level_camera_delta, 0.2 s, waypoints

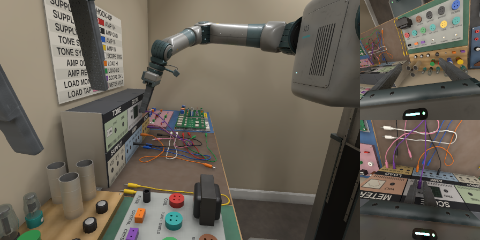R -154 196 831, -31 95 2, -9 -1 -100, 21. L -135 53 237, 0 94 33, -16 33 -93, 128. Base. Camera 367, 1 28 96, 100 -3 0

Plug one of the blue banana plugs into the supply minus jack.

R513479494500503500500 L500500500
